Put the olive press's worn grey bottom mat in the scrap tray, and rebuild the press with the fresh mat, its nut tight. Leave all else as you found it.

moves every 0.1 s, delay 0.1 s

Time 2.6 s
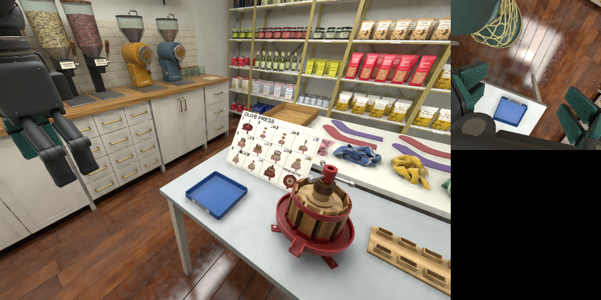C531 R434539309501600501416500553112e538457252 E532531

R501500501
hold
hold
hold
E491503
E468512
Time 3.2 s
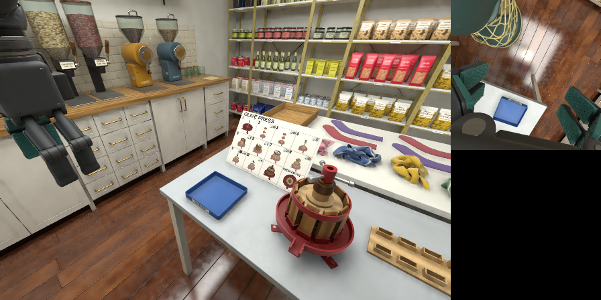C531 R434539309500600500415500553112e538457252 E532532

E440524
E422531
E426529
E450520
hold
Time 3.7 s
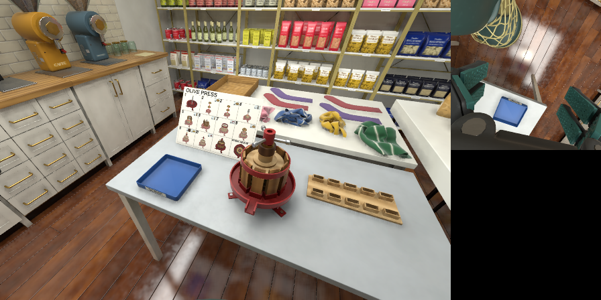C539 R410536284500600501402500522112e527454265 E513539

hold
hold
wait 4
R500500501
R499500503501500501500
R498500506502501502500
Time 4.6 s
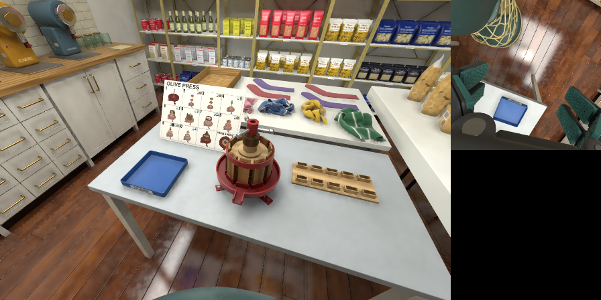C540 R408535282500600501402500518112e526454266 E511540

R498500508503502503500
R497500511505502504500e504499500
R496500514506502505500e505500502
R496499517506502505500e505499501
R495498520507502507500e506498500
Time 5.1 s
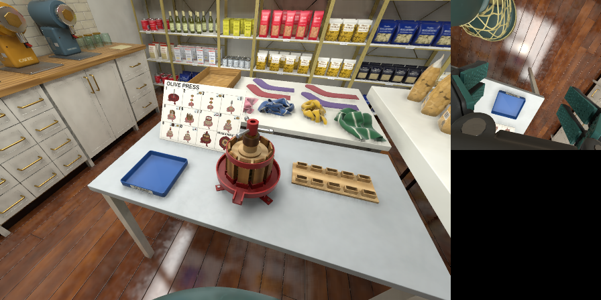C540 R407536288493599509403491521112e528454266 E511540

R493497522509502508500e508498499
R493496524510502509500e508498499
R493495526510501510500e509498499
R493493528510501511500e510498499
R492490528511501512500e510498499
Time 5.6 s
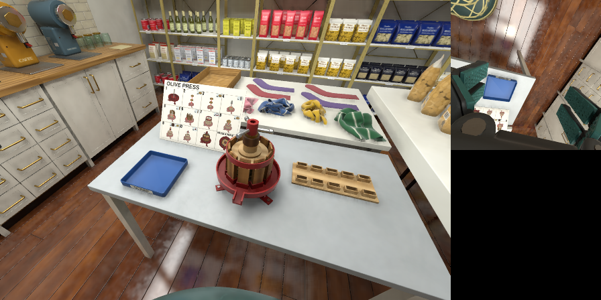C540 R403533301478594525406472521112e533453266 E511540

R491488528512500513500e511497499
R491486527512499513500e512497499
R491484526511498514500e513498498
R491482524511496515500e514498498
R492481521511495515500e514497498
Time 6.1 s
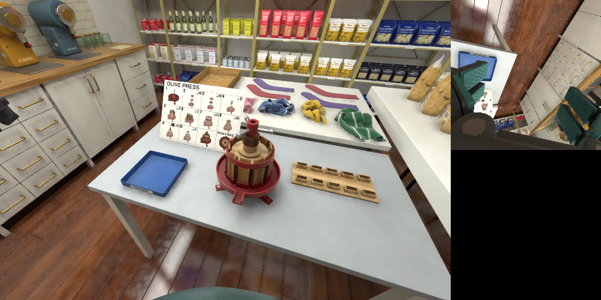C540 R398526316455579543416446511112e539452267 E511540

R492479518511494515500e515497498
R493479513510492515500e516498498
R494479508509490515500e516498498
R495479504508488515500e517498498
R497480499507486513500e517498498
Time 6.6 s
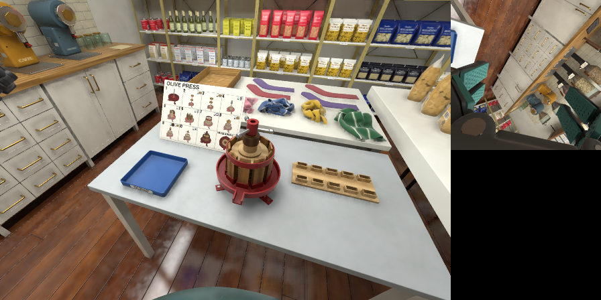C540 R394514323430554546434425488112e548451267 E511540

R500481494506484512500e518499499
R503481491505484512500e519499500
R506484490503484510500e518500502
R509485489501482508500e519501503
R512485492500484506500e520503507
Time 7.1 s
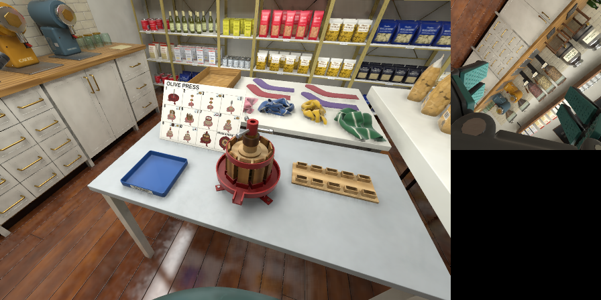C540 R395504320410534526458416465112e558451267 E511540

R515487496499485504500e520504510
R518489501498486502500e518505509
R520491504497488500500e519505510
R523494507497489499500e518506511
R526497510497490497500e519506511
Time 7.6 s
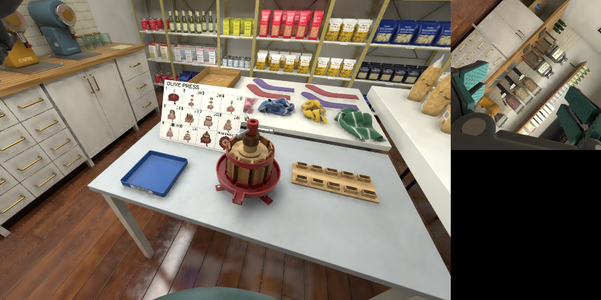C540 R405498319405530501472413459112e569454272 E511540

R529502512496491494500e518507511
R531506514496492492500e518507511
R534509516496494490500e517508510
R537513519497495488500e517508510
R539516521497497487500e516508510
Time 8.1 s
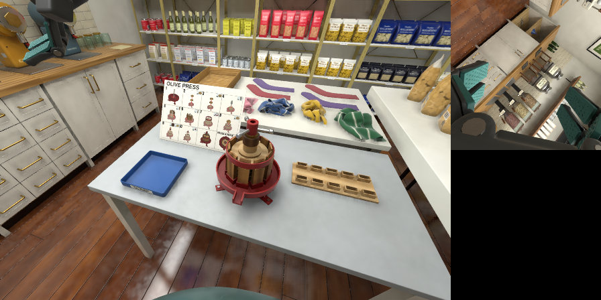C540 R422501326411543485466415460112e579458278 E511540

R540518523496498485500e516508509
R542520524497500484500e515508509
R544522526497502484500e515508508
R547522527497503483500e514508508
R548522528498504482500e513508507
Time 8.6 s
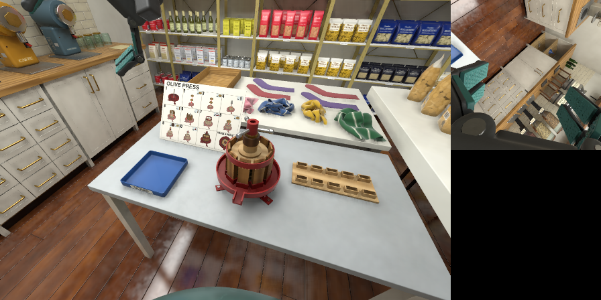C540 R446512339426565481443425465112e589463283 E511540

R548522529498505482500e512508507
R548521529498507482500e512507506
R548520528499508483500e511507506
R548519528499509483500e511507505
R548518527499509483500e510507505
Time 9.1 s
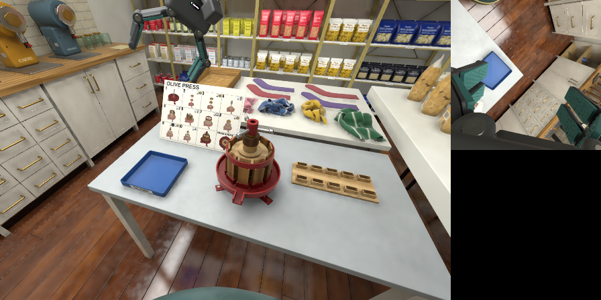C540 R474524355449585486418447477112e597468287 E511540

R546516526500509484500e509506504
R545514524501510485500e509506504
R544512522501510486500e509506504
R542510521501510486500e507506504
R538509519501510487500e506505503
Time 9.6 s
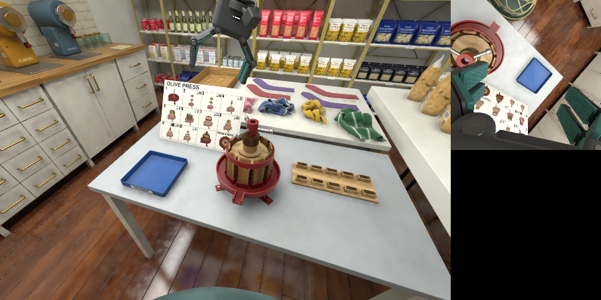C540 R499533369472596494404472494112e603472290 E511540

R535508517501509489500e506505503
R533507515501508490500e505504503
R529505513501507491500e504503503
R525504511501507492500e504503502
R521503509501506493500e503503502
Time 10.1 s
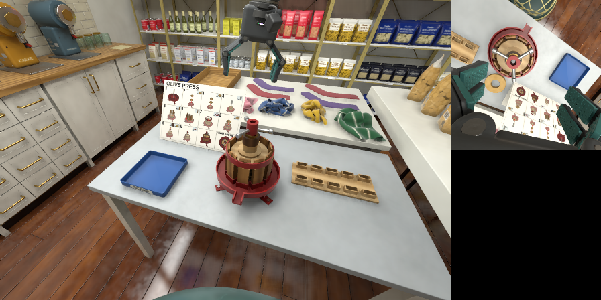C540 R518537377491600498401491510112e607475291 E511540

R518502507501505494500e502503501
R514502506501504495500e502502501
R510502504501503497500e501501501
R506501502500501498500
R503500501
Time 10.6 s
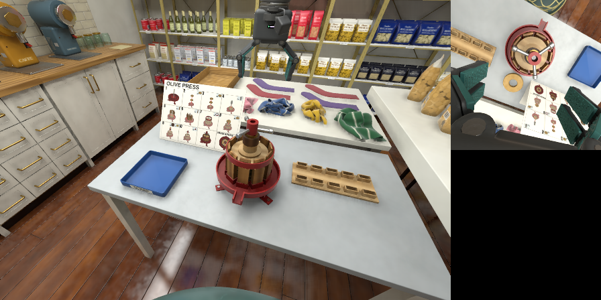C540 R527538381499600500402499518112e608475291 E511540

hold
hold
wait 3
R499500500
R498500499
hold
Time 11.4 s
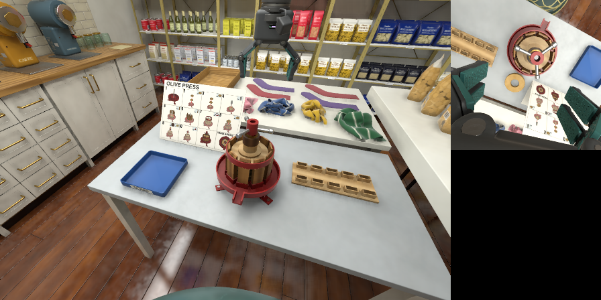C540 R527538381500600500402500518112e608475291 E511540

R499499500
hold
hold
R502510501500501500475
R503519502500501500460e505506505
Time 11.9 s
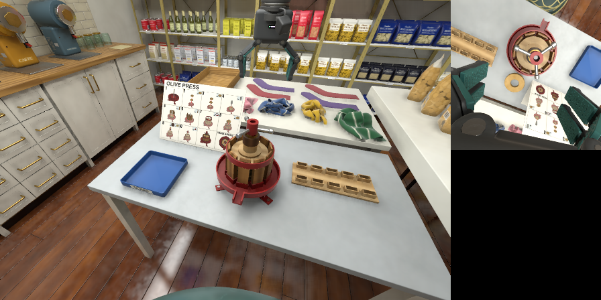C540 R527539381500600500402500518111e608475292 E511540

R504523503500500500460e506508506
R504523504500500500460e505507506
R504522503500500500461e504506506
R503522503500500500460e504506505
R504523503500500500463e504507506
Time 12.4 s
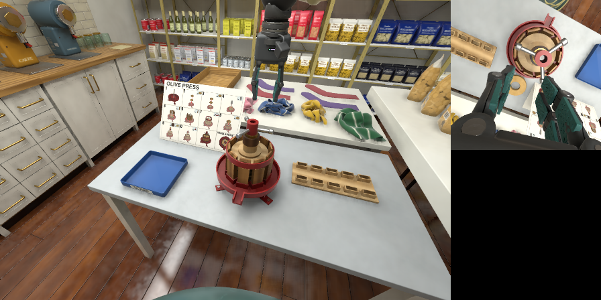C540 R530552383500600499402500519021e610479295 E511540

R504523503501500500479e504507506
R503522501e504506505
R501519501e502505505
R500511501
R500504500
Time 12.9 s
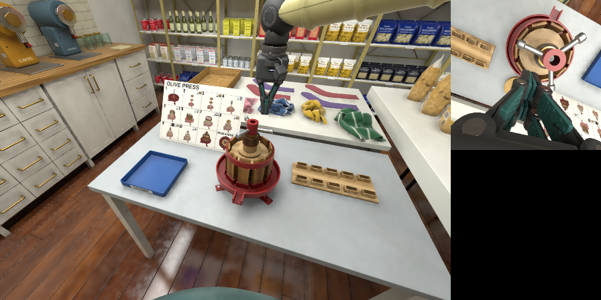C540 R531563384500600500402500519000e612482298 E511540

hold
hold
R498502497
R497507494
R498514494
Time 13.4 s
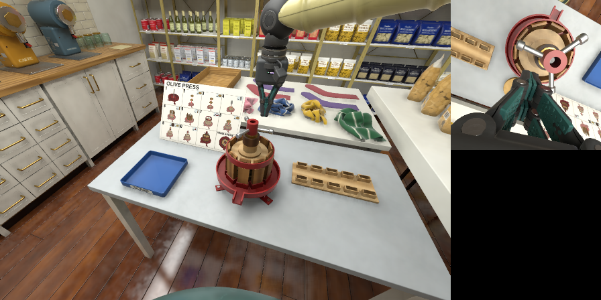C540 R531564383500600500402500518000e612482297 E511540

R499519497
R500520500e502507507
R500517500
R500509499
hold
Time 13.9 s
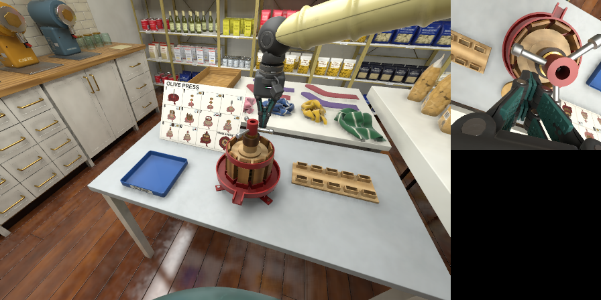C540 R530573382500600500402500518000e613484300 E511540

R500500500
hold
hold
hold
R492499505
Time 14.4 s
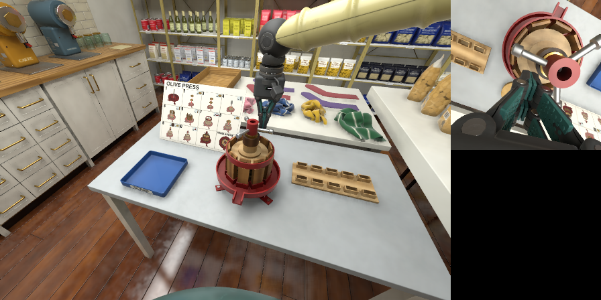C540 R531573382500600500402500519000e613485300 E511540

R484500511
R482501511
R483500507e487502511
R483499503e488502509
R478499501e486499507
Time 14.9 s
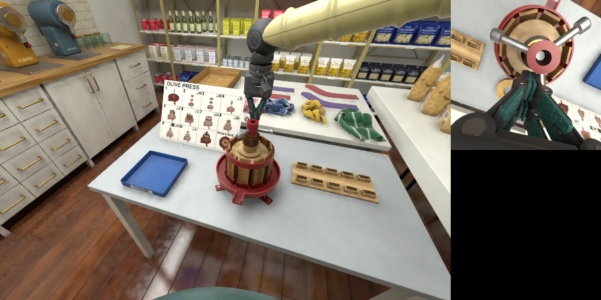C540 R522574386500600500402500518000e605485305 E511540

R469498496e482496506
R465498488500500500500e482493503
R472499475e488490496
R482499465e496488488
R493498460e508488481
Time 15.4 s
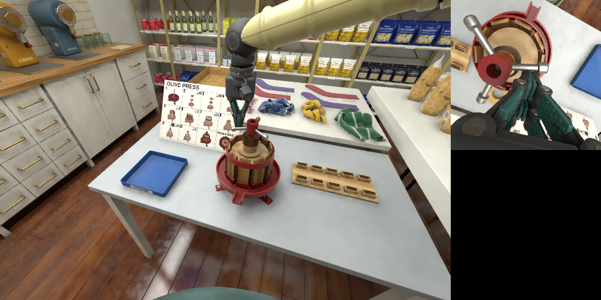C540 R508573376501600500402501518000e598480304 E511540

R507498460e518489476
R523498465e527493474
R534499475e533499475
R539500491e534505481
R541500505e530509488
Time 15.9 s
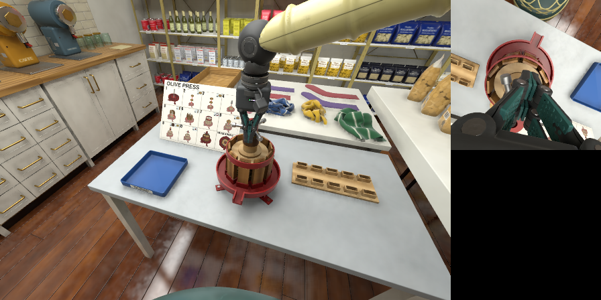C540 R521573361500600501402500518000e612478292 E511540

R535499521e521511498
R526500533e509512508
R511500540e495510518
R496500541e483508525
R480500536e474505527
